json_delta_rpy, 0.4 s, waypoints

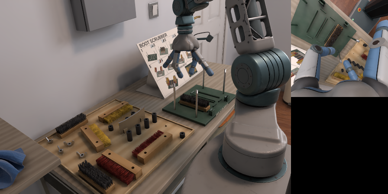R 427 -316 186, -9 12 -99, 20 97 10, 43, tips 0 -31 157, 124 0 138, 0 31 157, -124 0 138. Base. Camera -45 499 584, 58 -67 -47, -78 -62 -8

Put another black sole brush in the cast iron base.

{"arm": {"position": {"x": 84.4, "y": 117.7, "z": -14.0}, "rotation": {"roll": -3.2, "pitch": -1.2, "yaw": -24.8}, "index": {"index_x": -0.1, "index_y": 0.0, "index_z": 0.2}, "middle": {"middle_x": 0.0, "middle_y": -0.6, "middle_z": 0.0}, "ring": {"ring_x": 0.0, "ring_y": 0.0, "ring_z": 0.4}}}
